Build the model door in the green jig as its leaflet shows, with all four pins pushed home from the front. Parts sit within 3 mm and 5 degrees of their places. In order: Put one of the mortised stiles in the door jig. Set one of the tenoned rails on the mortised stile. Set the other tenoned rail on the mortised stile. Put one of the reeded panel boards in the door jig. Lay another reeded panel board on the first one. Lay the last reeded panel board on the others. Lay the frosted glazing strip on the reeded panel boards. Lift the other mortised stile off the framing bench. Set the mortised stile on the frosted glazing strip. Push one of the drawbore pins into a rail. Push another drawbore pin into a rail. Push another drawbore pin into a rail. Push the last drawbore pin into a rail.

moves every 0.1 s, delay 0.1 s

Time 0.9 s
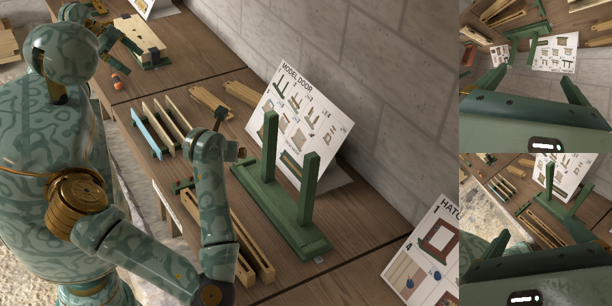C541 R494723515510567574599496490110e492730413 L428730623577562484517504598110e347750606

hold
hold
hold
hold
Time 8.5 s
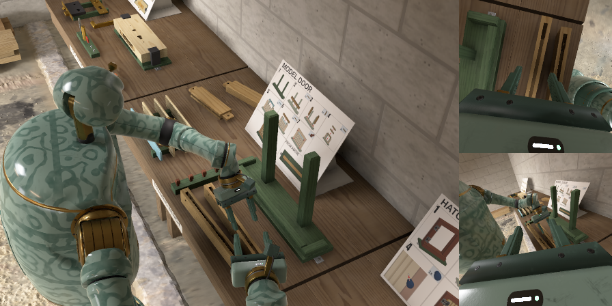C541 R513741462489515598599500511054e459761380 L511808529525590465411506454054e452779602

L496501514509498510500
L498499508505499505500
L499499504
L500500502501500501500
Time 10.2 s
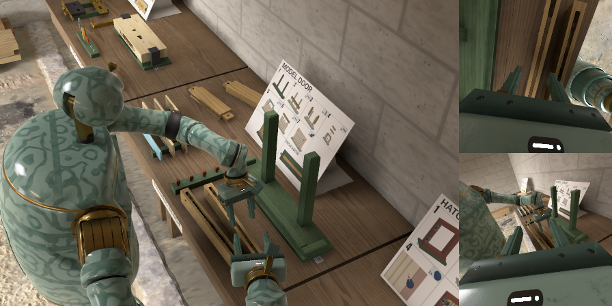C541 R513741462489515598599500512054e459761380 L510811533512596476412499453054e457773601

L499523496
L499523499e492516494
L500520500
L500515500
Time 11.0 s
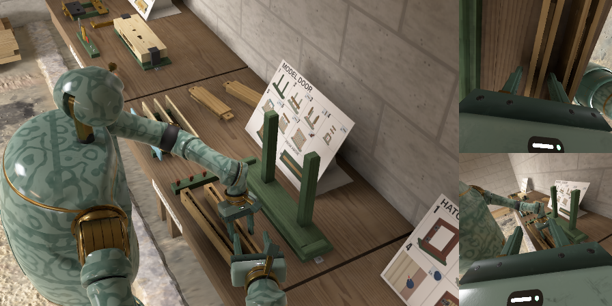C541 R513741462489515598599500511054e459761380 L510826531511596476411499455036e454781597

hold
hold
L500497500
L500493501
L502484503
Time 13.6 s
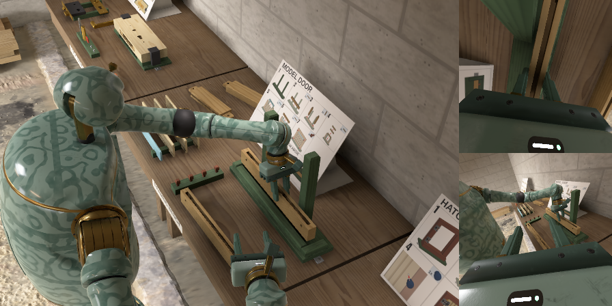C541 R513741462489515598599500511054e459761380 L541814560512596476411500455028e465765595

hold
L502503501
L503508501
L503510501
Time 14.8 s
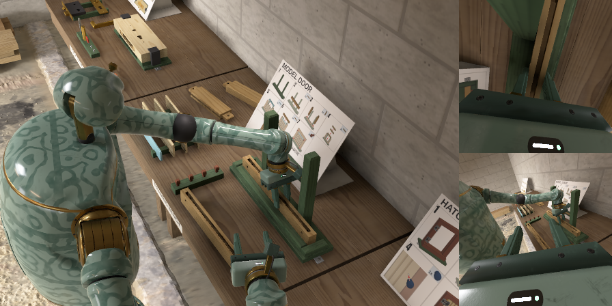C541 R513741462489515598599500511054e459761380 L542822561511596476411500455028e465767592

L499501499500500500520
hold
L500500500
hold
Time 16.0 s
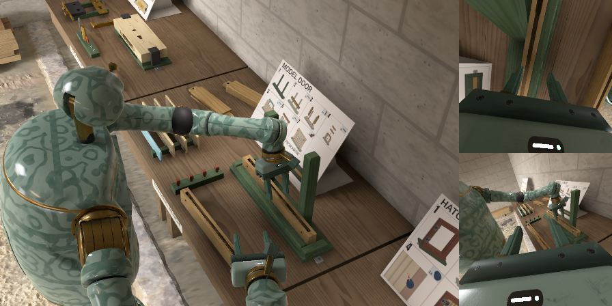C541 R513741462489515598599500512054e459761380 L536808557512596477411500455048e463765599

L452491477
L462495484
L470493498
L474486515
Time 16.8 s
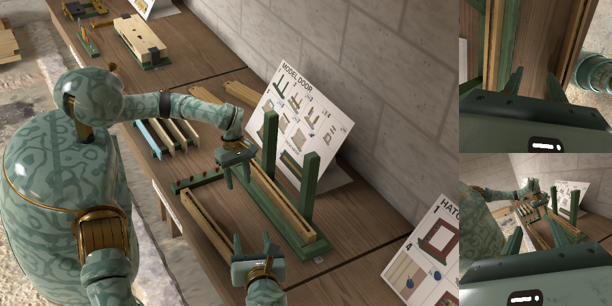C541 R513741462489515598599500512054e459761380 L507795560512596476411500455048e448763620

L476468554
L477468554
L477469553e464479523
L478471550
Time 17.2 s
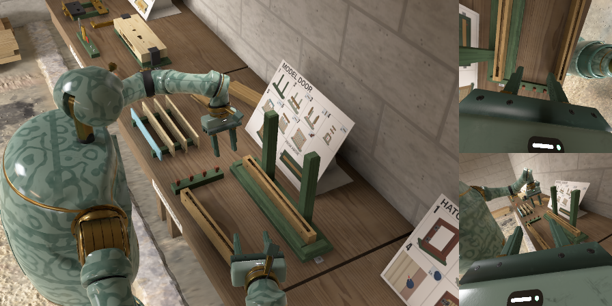C541 R513741462489515598599500511054e459761380 L497782582512596476411500455048e433752634

L481476541
L486483529
L492490517
L497496507500500501500
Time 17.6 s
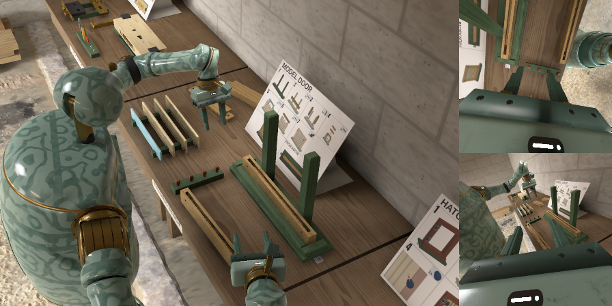C541 R513741462489515598599500511054e459761380 L490772599512596476411500455048e421746640

hold
hold
hold
B499503498
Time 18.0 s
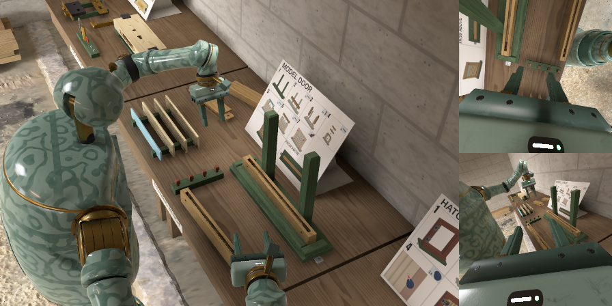C541 R513741462489515598599500512054e459761380 L489772601511597476411499455048e420745640

B496511493
L499499501 B493521486
B490531479
B487539473
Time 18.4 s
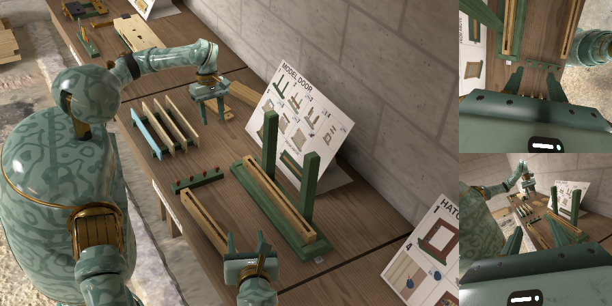C541 R508741464491515598600500509054e454761383 L488771604510597476410499457048e420745644

B486543470
B486543470
B487540473
B489533478
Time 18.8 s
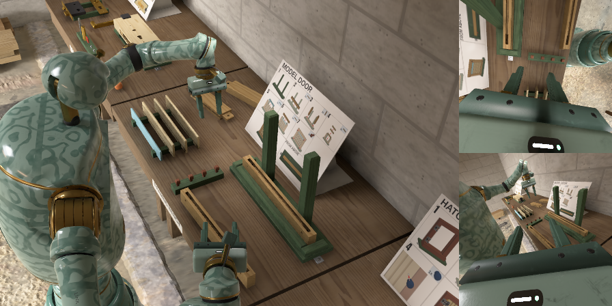C541 R494741471500515599600500500054e434761393 L486771611508597475406499465048e422745656

B492523484
B496512492
hold
B500501500
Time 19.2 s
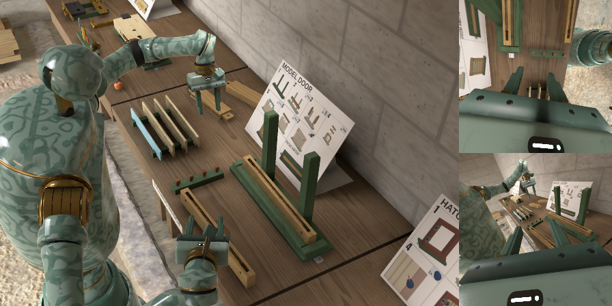C541 R488741474503516599600500496054e422761401 L485771615507597475405499469048e423745664

B499501499
B499502498
B499504497
B498505497
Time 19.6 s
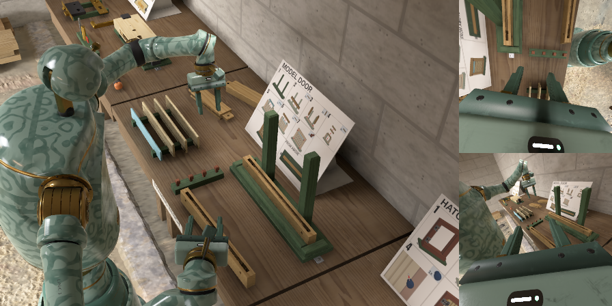C541 R487741474504515599600500496054e422761401 L485771615507597475405499469048e423745664

B498505496
B498506496
B498507495
B497507495
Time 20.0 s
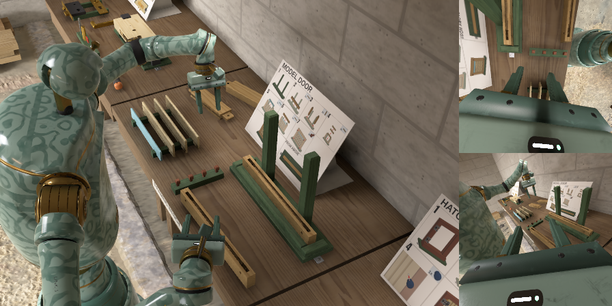C541 R486741475505515599600500495054e419761403 L485771616507597475405499470048e423745666

B497508494
B497509494
B497510494
B497510494
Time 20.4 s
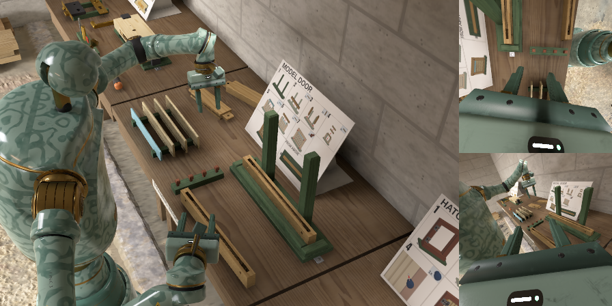C541 R483741477507515599600500493054e415761405 L485771618507597475404499472048e424745668

B496510493
B496510493
B496510492
B497511492
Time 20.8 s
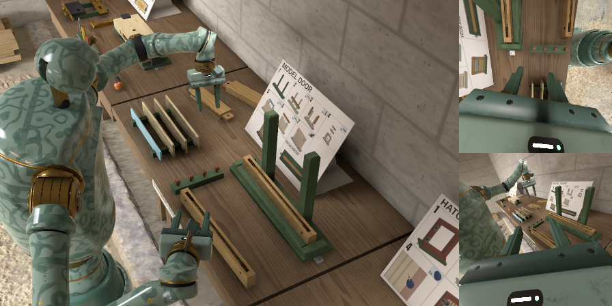C541 R480741479509515598600500491054e411761409 L484771620506597475404499474048e425745672

B497511493
B496511493
B496510493
B496510493
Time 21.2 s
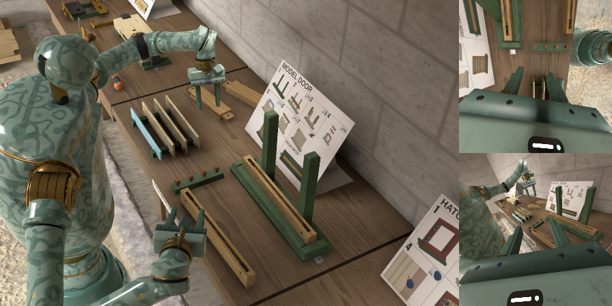C541 R477741481511515598599500489054e406761412 L484771622505597475403499476048e426745675

B497510493
B497509493
B497509494
B497509494
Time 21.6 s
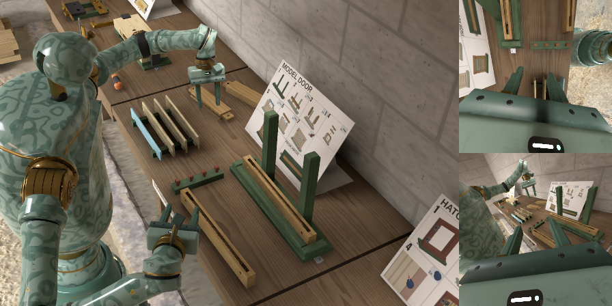C541 R474741483513515598599500487054e402761416 L484772624505597474403499478048e427745678

B497508495
B497507495
B498506496
B498506496
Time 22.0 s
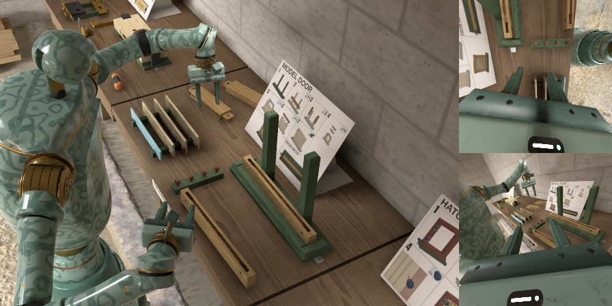C541 R471741485514515598599500486054e398761419 L484771625505597474402499479048e427745680

B498505497
B499504497
B499503498
B499502498
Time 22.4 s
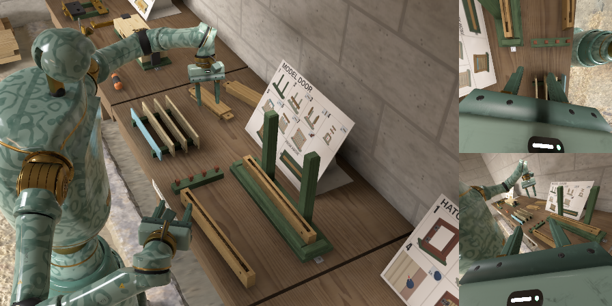C541 R470741486515515598599500485054e396761421 L484771626504597474402499480048e428745682

hold
hold
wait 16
R500500500 L500500500
R500504500e502507501 L500504500e500501501
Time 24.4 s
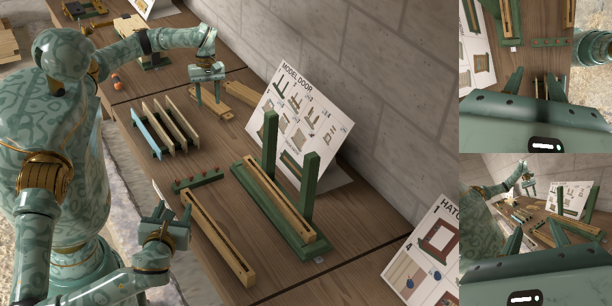C541 R470741486515515598599500485054e396761421 L484771626504597474402499480048e428745682

R500510500e503516502 L500510500e500505503
R501516500e504525503 L500517500e501511504
R501521500e504529503 L501522500e501516504
R501526500500500501500e503532504 L500527500500500501500e501520504
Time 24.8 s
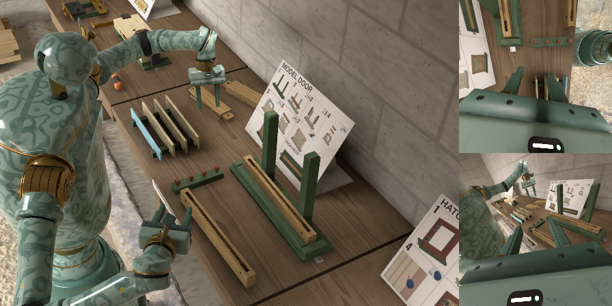C541 R470745486515515598599500484054e397767422 L484776626504597474402499480048e428747683

R500527500e502532504 L500527500e501521504
R500525500e503530504 L500525500e501521504
R500522500e503527503 L500521500e502520503
R500518501e503524502 L500518500e502518503
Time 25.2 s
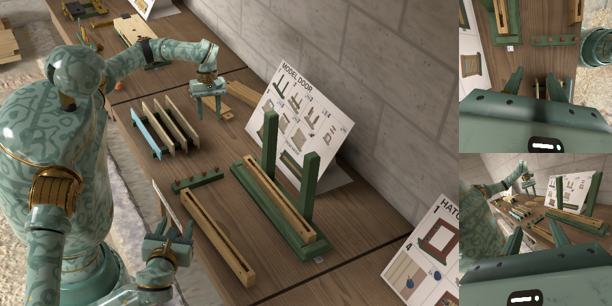C541 R471756486515516598599501484054e398780423 L484787626503597474402498480048e429755685

R499518501e503524502 L499518500e502518503
R499520500e503526502 L499520500e502519503
R500521500e503527502 L500521500e502520503
R500520500e504527502 L500520500e503520503
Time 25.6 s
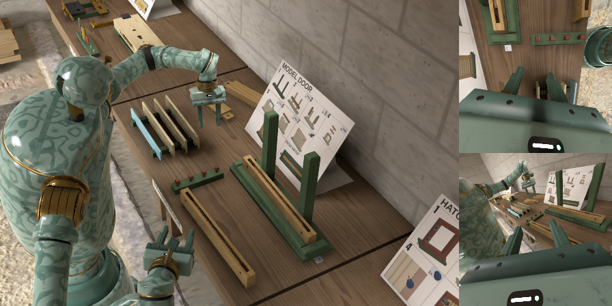C541 R470765486515516598599501484054e399790424 L484795626504597475402498480048e429763686

R499521500e504528503 L500521500e502521503
R499521500e503528503 L499521500e502521503
R499520500e504527503 L499520500e502520503
R499519500e504526503 L499519500e502520503
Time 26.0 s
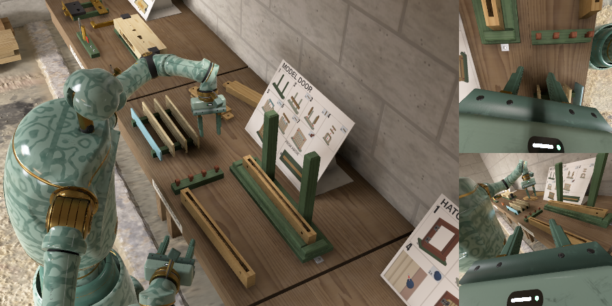C541 R471774486515516598599501484054e400802426 L484804626503597474402498480048e431772687

R499518500e504525503 L500519500e502519503
R499518500e504525503 L499519500e502519503
R499518500e505526503 L499518500e502519503
R498514500e506526502 L499514500e503518503
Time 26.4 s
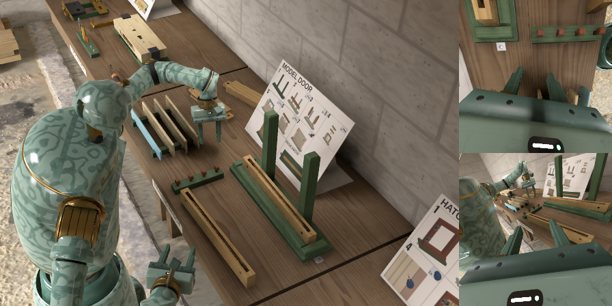C541 R470782486516516598599501484054e402813427 L484812626504597474402498480048e431780688

R498509500500500499500e506520502 L499508499500500499500e503514502
R498503500e504511502
L498499500
hold
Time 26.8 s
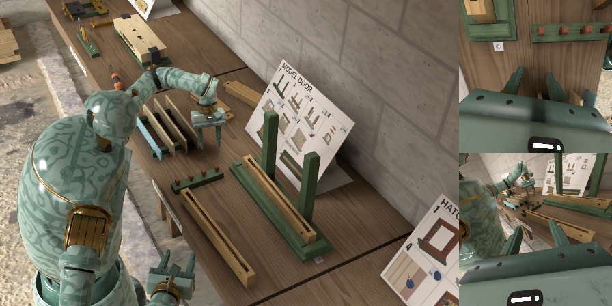C541 R470786486516516597599500484054e404821428 L484816626505597475402500480048e433786689

hold
hold
L506498502499497499530
L514493505499493497500
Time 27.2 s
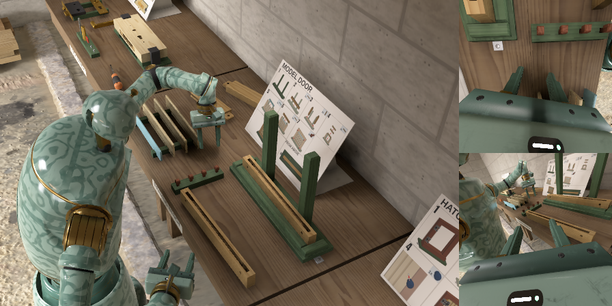C541 R470786486516516598599500484054e404821428 L484816626504597475402499480048e432785689

L525487509498486494500
L534481514498480492500
L542474519496475490500
L547469524494472489500
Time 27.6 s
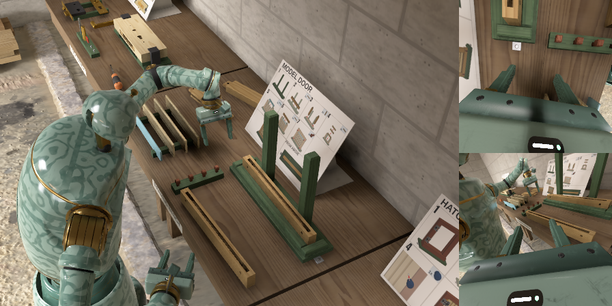C541 R470786486516516598599500484054e404821428 L493811630516595474407505463078e433785689

L546467528492470489500
L543466531491469489500
L540465534490470489500
L537465537489470490500
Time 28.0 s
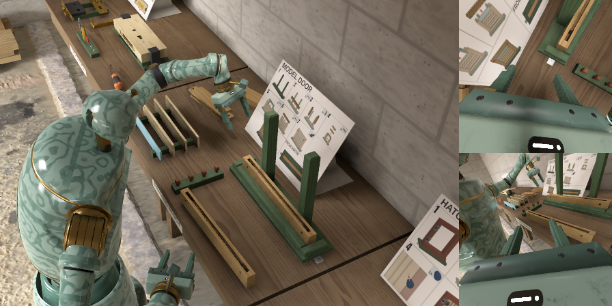C541 R470786486516516598599500484054e404821428 L513799640540589476432511427078e436783688

L533466540488470491500
L529468542487470491500
L524470545486471491500
L521472549485471492500
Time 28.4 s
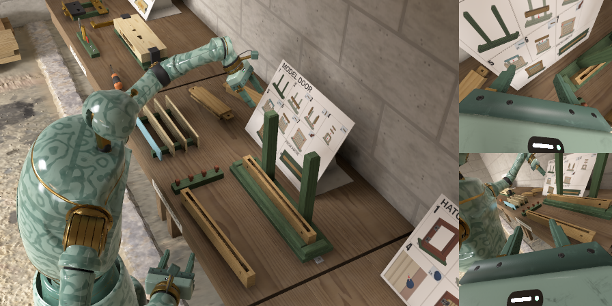C541 R470786486516516598599500484054e404821428 L527785656558579483469502405078e438781687

L516474551483472493500
L512478553482472493500
L507482557482472494500
L503486559481473495500
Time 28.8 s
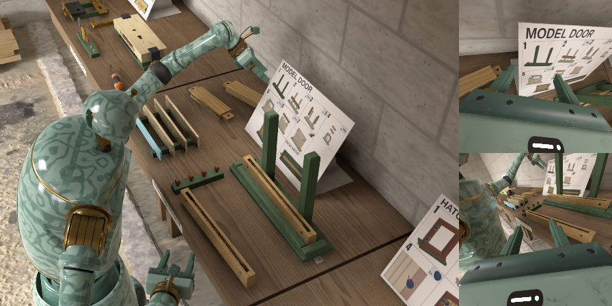C541 R470786486516516598599500484054e404821428 L535775677570571491508480402078e438779687

L497492560479474496500
L491499560478475497500
L486507557476477499500
L482514550475479500500
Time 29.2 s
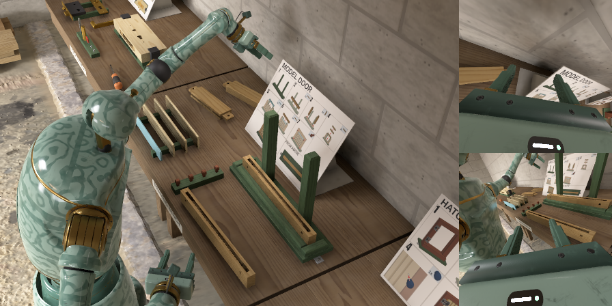C541 R470786486516516598599500484054e404821428 L535772702575566498541452422078e436778688

L481520540473481501500
L482525530473482502500
L485528521472483503500
L486529515472484504500
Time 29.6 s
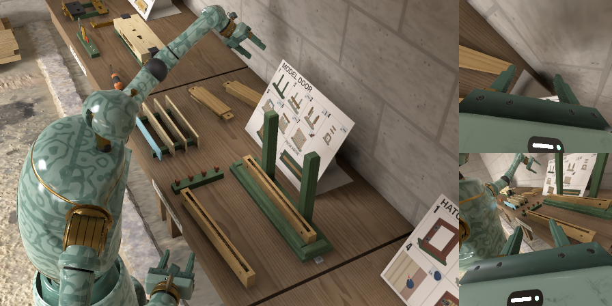C541 R470786486516516598599500484054e404821428 L528780719574566494559430459078e432779689

L488529510472484506500
L489529506472484507500
L491529503473484507500
L491528502473483507500
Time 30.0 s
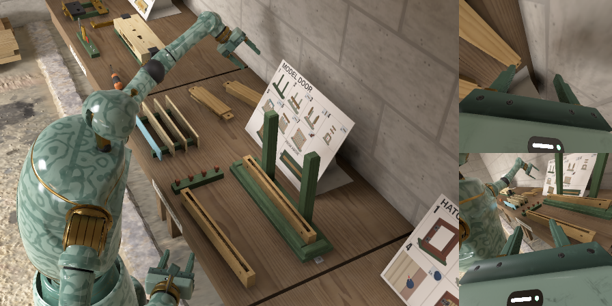C541 R470786486516516598599500484054e404821428 L523792724571568484569428505078e430781690

L491528501473483508500
L491528500473483509500
L492528499474483510500
L492527499475483510500
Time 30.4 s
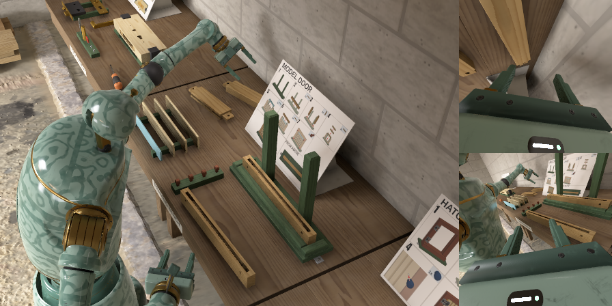C541 R470786486516516598599500484054e404821428 L519804724569568475570447548078e429783691

L491525499475483510500
L491523499477484510500
L493517499483488507500
L495511499489492505500
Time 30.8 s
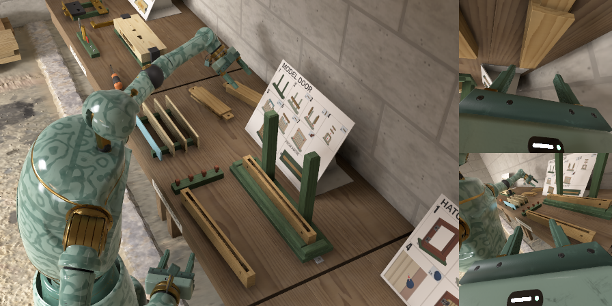C541 R470786486516516598599500484054e404821428 L516815724566568467560480578078e429786690

L496505499494496503500
L498502499
hold
L500500500500500500500
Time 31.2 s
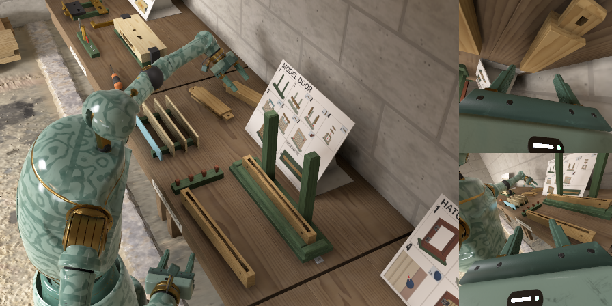C541 R470786486516516598599500484054e404821428 L514819724565567465554492584078e429787690

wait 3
L499499500
L500500500
L503504500
L507509499500499499500
L512515497
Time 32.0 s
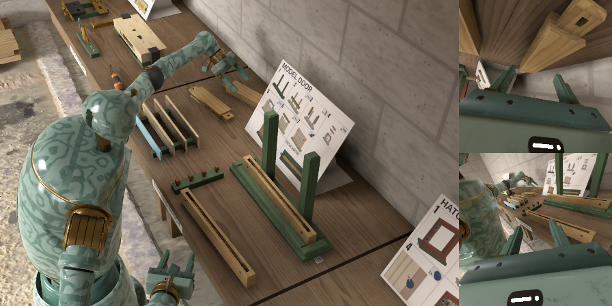C541 R470786486516516598599500484054e404821428 L515820724565567465554492584078e430787690

L514518495
L513517495
L510514496
L507510497
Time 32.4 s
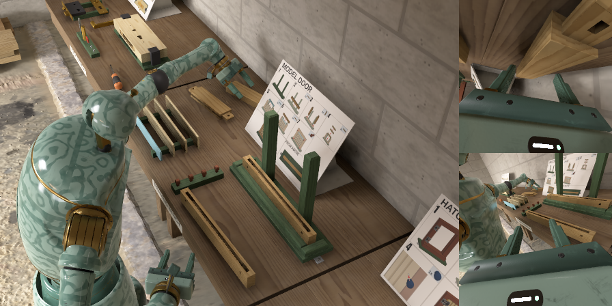C541 R470786486516516598599500484054e404821428 L520827722566567465553492584078e434790688

L505507498501499500460
L503503498500499500460
L500501499500500500460
L500502500500500500490
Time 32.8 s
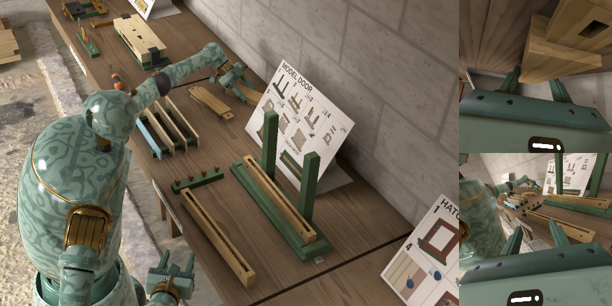C541 R470786486516516598599500484054e404821428 L522829721566567466553491585057e436791687

L500502500500500500490
L500500500500500500490
L499496501e498495501
L496488504501500500500e497491503
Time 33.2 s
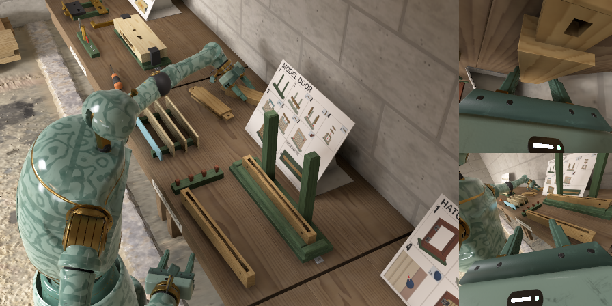C541 R470786486516516598599500484054e404821428 L522829721566567465553492584057e436791687

L491477508501500500500
L487465509504501502500
R499499500 L486455506508503504500
L489447496514507508500
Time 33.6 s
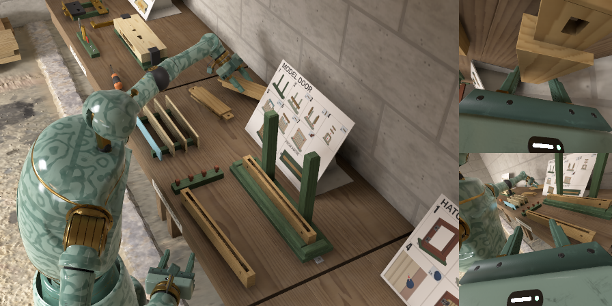C541 R470786486516516598599500484054e404821428 L519819724564570468554489583056e435786688

L493442487519511510500
L496444481523516512500
L498448478525519512500
L499450473524522511500
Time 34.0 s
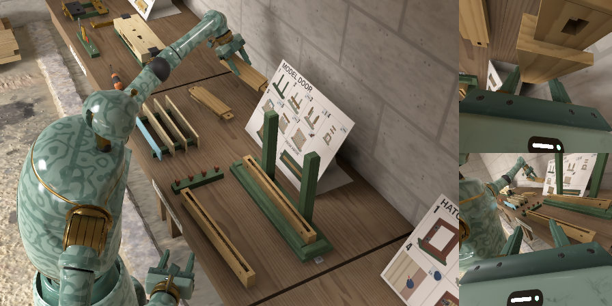C541 R470786486516516598599500484054e404821428 L516796719548586480571476567056e436777688

L499450469522524508500
L498449463519527504500
Re500500500 L498449457516529500500e503477493
L498452452513529494500e493483499
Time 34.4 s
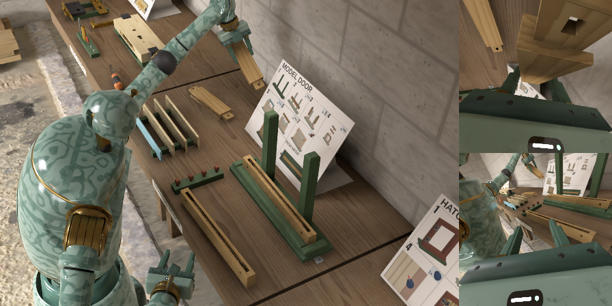C541 R470786486516516598599500484054e404821428 L516775705536593494590468529056e442767684

L497455448510528488500
L495461446509527483500
L493467444509526480500
L490476441511525479500
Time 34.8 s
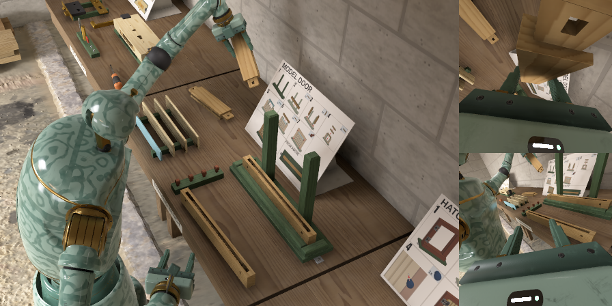C541 R470786486516516598599500484054e404821428 L514758684550586492585449488056e438763685

L487483440514524480500
L485494441518523482500
L483503442522522485500
L483513445525521490500
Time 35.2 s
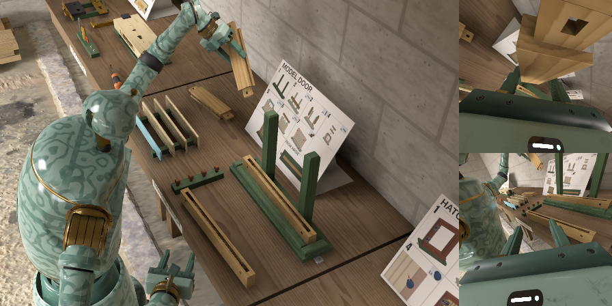C541 R470786486516516598599500484054e404821428 L509753660569572490559437450056e431769689

L484520449528519495500
L486527453529518500500
L488531457530517503500
L490537458529516506500
